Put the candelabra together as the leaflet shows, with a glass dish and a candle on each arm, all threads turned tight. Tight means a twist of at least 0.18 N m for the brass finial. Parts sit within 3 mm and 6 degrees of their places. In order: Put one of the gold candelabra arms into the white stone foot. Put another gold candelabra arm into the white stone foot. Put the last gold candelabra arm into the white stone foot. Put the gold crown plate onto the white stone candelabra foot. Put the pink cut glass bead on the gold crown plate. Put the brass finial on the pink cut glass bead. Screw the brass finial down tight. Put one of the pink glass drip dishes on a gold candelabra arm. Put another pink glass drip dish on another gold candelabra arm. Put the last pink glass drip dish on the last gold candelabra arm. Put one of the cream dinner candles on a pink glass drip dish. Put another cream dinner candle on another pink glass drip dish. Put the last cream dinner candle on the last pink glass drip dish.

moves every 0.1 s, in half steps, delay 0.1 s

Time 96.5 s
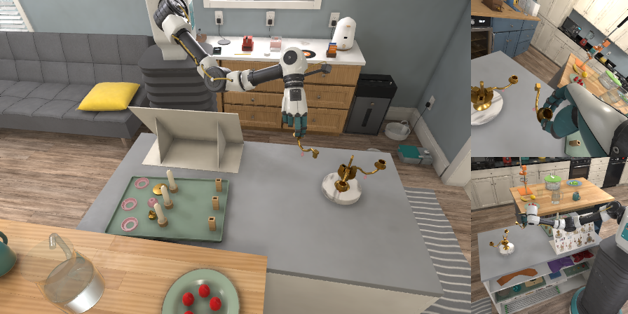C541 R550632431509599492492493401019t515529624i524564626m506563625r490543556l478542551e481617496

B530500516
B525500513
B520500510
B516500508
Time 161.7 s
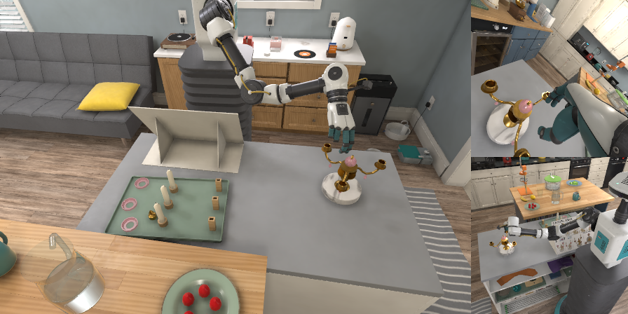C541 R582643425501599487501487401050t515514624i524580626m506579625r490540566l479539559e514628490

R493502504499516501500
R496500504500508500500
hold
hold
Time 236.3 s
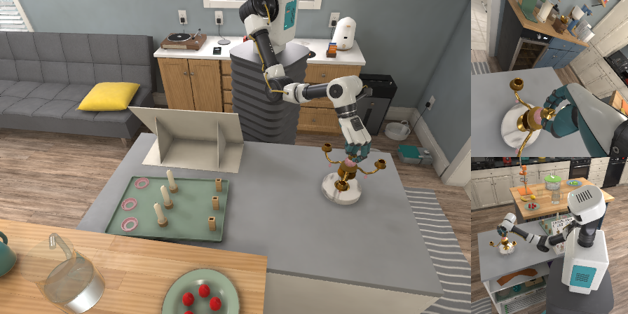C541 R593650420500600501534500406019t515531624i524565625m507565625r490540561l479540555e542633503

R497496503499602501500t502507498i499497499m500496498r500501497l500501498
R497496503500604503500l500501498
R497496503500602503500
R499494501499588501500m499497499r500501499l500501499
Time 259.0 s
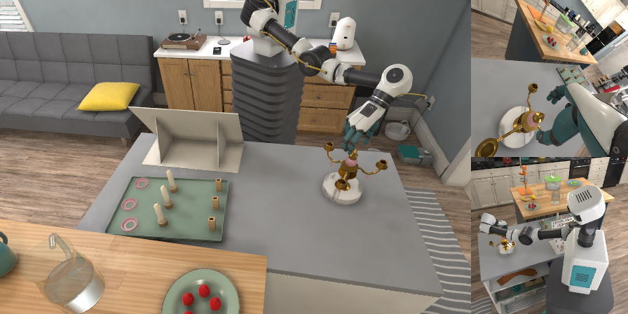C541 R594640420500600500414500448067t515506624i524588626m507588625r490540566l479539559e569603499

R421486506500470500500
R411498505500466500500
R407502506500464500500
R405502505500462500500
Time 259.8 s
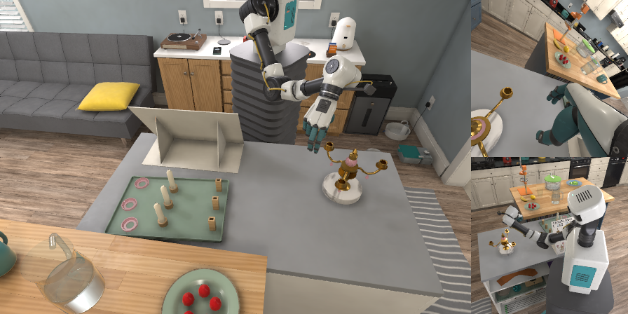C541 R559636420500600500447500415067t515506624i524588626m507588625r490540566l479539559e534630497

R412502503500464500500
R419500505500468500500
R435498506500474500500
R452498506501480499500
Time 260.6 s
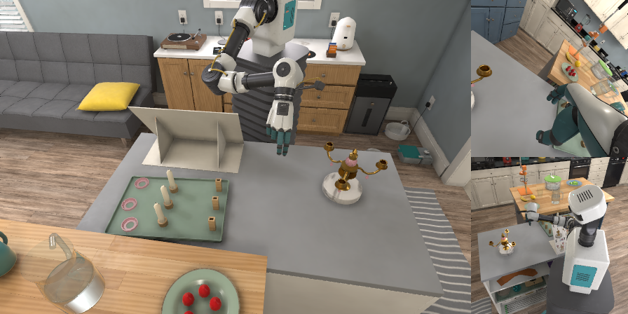C541 R533637420500600500480500402067t515506624i524588626m507588625r490540566l479539559e477614493

R503496500
hold
hold
B499499500
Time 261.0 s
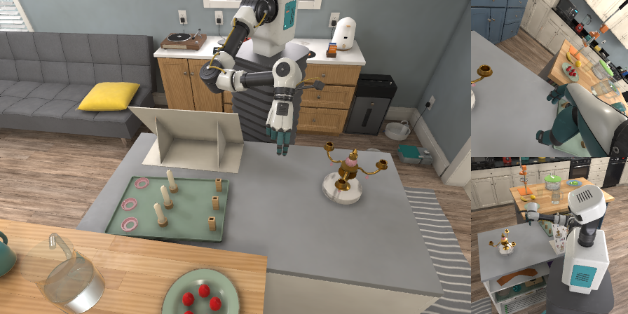C541 R533637420500600500480500402067t515506624i524588626m507588625r490540566l479539559e476613493

B496497500
B493495501
R497498503 B490493501
B487490501
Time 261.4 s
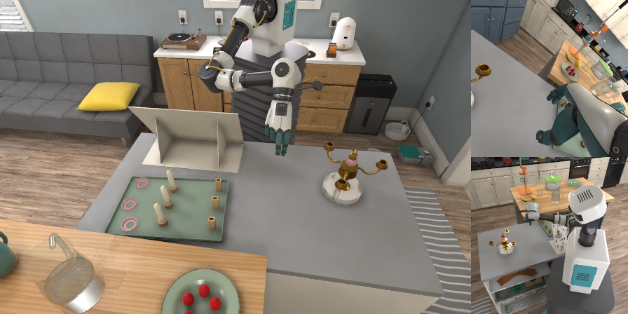C541 R532637420500600500480500402067t515506624i524588626m507588625r490540566l479539559e475613493

B484488502
B481486502
B478484502
B476482503
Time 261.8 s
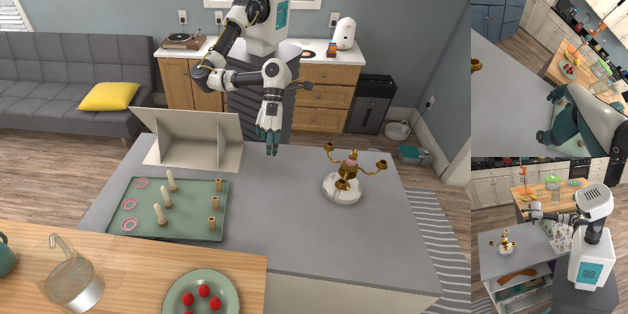C541 R525638420500600500480500402067t515506624i524588626m507588625r490540566l479539559e466612493

B474480503
B471479503
B469478503
B468476503
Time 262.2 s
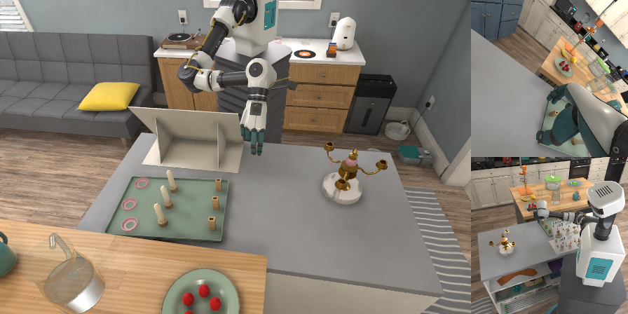C541 R511638421500600500481500402067t515506624i524588626m507588625r490540566l479539559e453612494

B467474503
R501496501 B465473504
B463473504
B462472504
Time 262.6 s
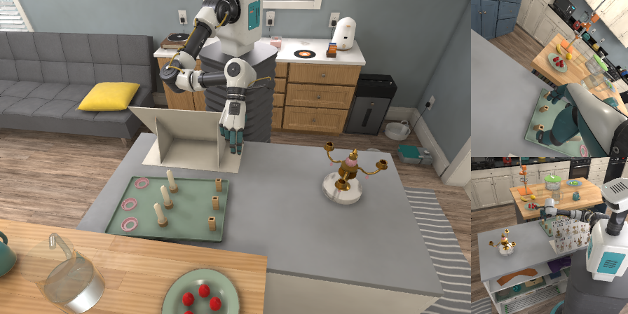C541 R495637422500600500482500402067t515506624i524588626m507588625r490540566l479539559e437612494

B462472504
B461471504
B461471504
B461471504
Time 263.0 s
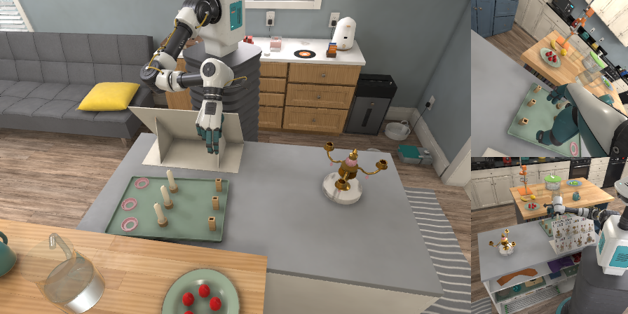C541 R477637424500600500483500401067t515506624i524588626m507588625r490540566l479539559e417612494

B461471504
B462471504
B463472503
B464473503
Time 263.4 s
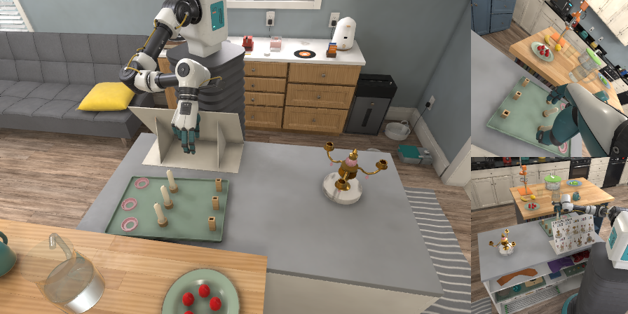C541 R458637424500600500485500401067t515506624i524588626m507588625r490540566l479539559e398612494

B464474504
B466475504
B468476503
B470478503
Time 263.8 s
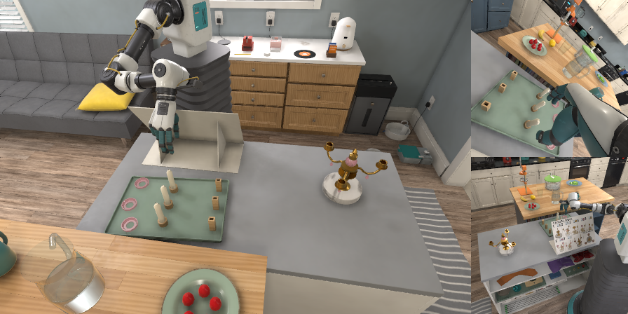C541 R440637425500600500486500401067t515506624i524588626m507588625r490540566l479539559e380612494

B472479503
B475481503
B476482502
B479484502
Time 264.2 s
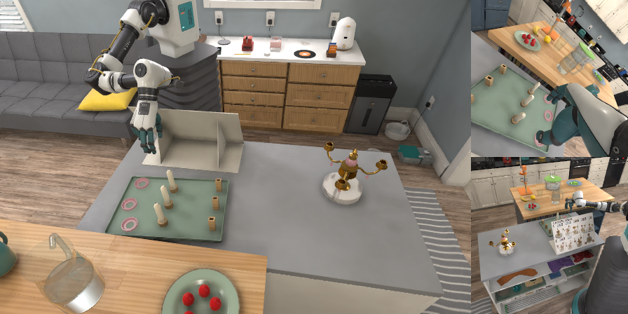C541 R427637425500600500487500401067t515506624i524588626m507588625r490540566l479539559e366612494

B482487502
B484489502
B487491501
B491493501
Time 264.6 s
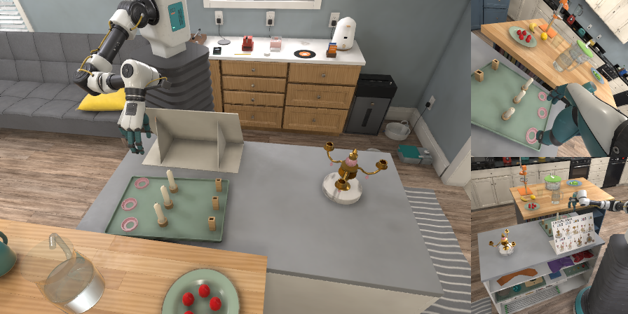C541 R417637425500600500487500401067t515506624i524588626m507588625r490540566l479539559e356612494

B494495501
B497497500
hold
hold
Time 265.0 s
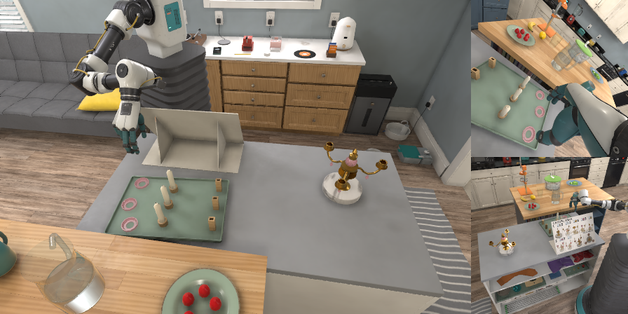C541 R414637425500600500487500401067t515506624i524588626m507588625r490540566l479539559e352613494

hold
hold
hold
R496510496500496500500
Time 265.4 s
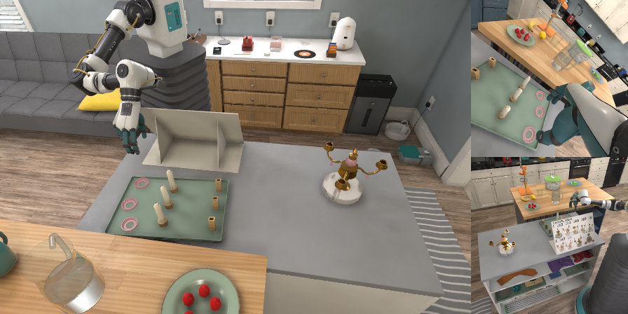C541 R414637425500600500487500401067t515506624i524588626m507588625r490540566l479539559e352612494

R489526489500492500500
R481544479500486500500
R474556472500482500500
R470570465500478500500
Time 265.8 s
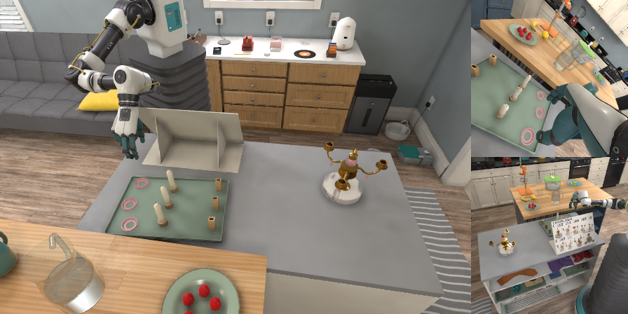C541 R412643423500600500493500400067t515506624i524588626m507588625r490540566l479539559e348608494

R466580461499474499500
R463588458499472499500
R462590456499472499500
R463590458499474499500
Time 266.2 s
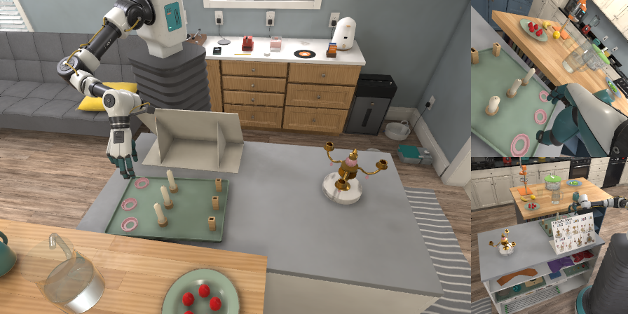C541 R406656416500600500507500400067t515506624i524588626m507588625r490540566l479539559e344607496

R464584459497474500500
R470576468499478501500
R477566478499482501500
R489554489
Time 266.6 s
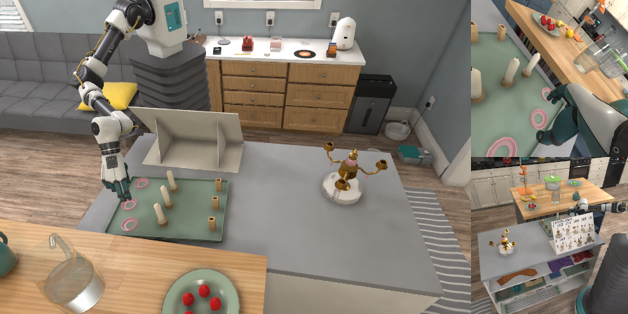C541 R398674407500600500526500403067t515506624i524588626m507588625r490540566l479539559e349618499

R496538496499496499500
R501520501
R501504501
hold
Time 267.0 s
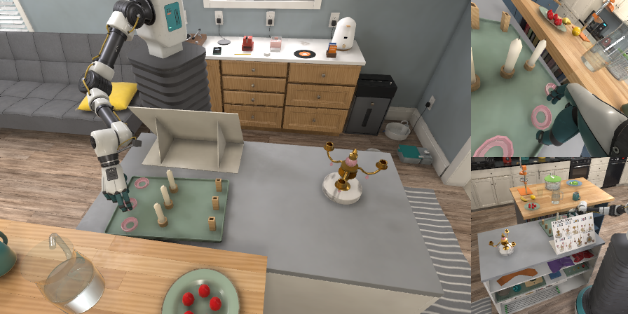C541 R396685404501600500532500405067t515506624i524588626m507588625r490540566l479539559e355623500

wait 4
R503496503
hold
hold
R501496501
